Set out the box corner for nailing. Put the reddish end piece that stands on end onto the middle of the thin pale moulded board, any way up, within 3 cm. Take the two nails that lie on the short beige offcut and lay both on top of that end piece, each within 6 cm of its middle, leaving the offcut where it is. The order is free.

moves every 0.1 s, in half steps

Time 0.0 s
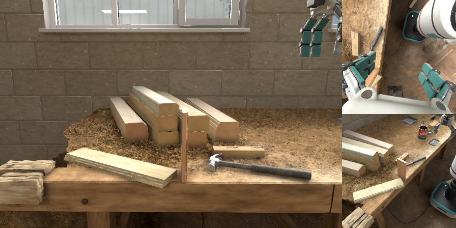C512 R585498389500600500499500400120e659391305

R503498499
R490508509501500503500
R472524526499500508500
R453540543500500513500
R442550556502500520500
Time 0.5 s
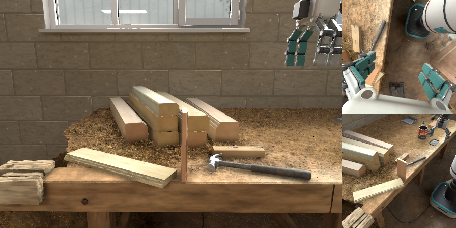C512 R577505397493600500499500400120e651389313

R437554558502500524500
R436554560501500528500
R434554560500500530500
R436554562501500532500
R434554560503500533500
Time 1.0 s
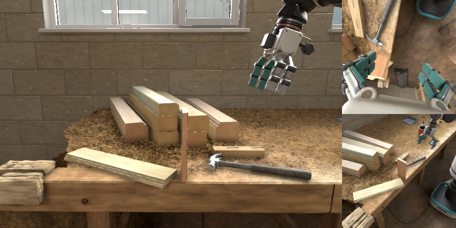C512 R559521414467594500499500400120e633390337

R434554560501502532500
R435556558502502530500
R435558558502500530500
R437558552501500528500
R442558545501500522500
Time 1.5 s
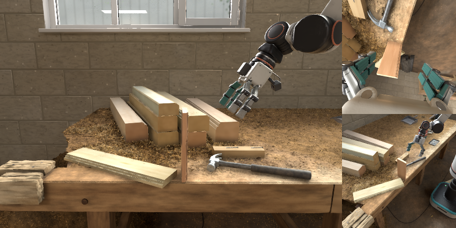C512 R540538430443582501498500400120e617401365

R448554535500500517500
R458548523500500511500
R469538515502500507500
R479528505501500503500
R489516500
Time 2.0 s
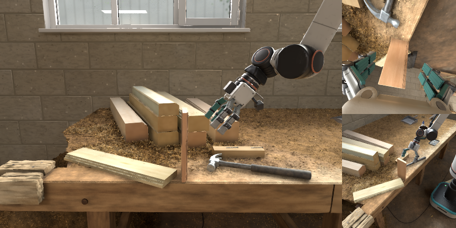C512 R530550435437578501499500400120e607413379

hold
hold
hold
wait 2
R501494496
hold
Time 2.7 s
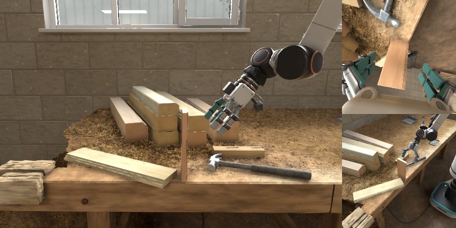C512 R530550435437578501499500400120e606413379

hold
hold
R481508500
R460520501
R447532500
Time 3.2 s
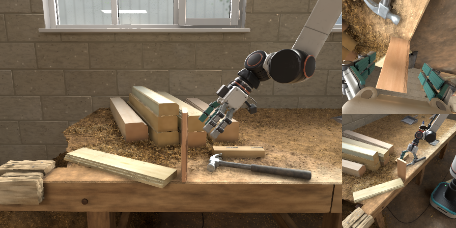C512 R524554435437578501499500400120e603416380

R449538499
R458538498
R466534499
R477528498
R484520498
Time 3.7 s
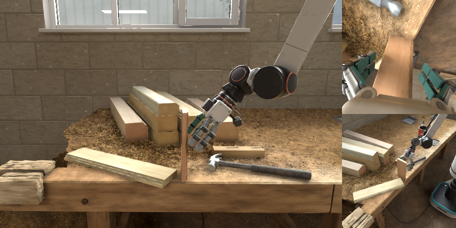C512 R514564436437578501499500400120e594425385

R492508497
R499500497500498500500
hold
R503496499500500500460
R503496499500500500460
